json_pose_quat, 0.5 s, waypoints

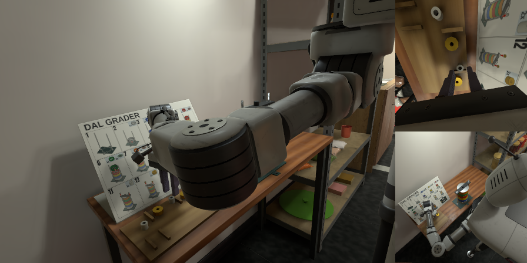R 630 164 50, 0 1 -100, 100 3 0, 28. Base. Camera 175 540 407, 63 -72 -30, -77 -63 -9
{"arm": {"position": [0.630, 0.164, 0.050], "rotation": [0.004, -0.695, -0.719, -0.004], "gripper": 0.028}, "base": [0.000, 0.000, 0.000]}

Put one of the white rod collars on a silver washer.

{"arm": {"position": [0.628, 0.166, 0.033], "rotation": [0.003, -0.695, -0.719, -0.005]}}
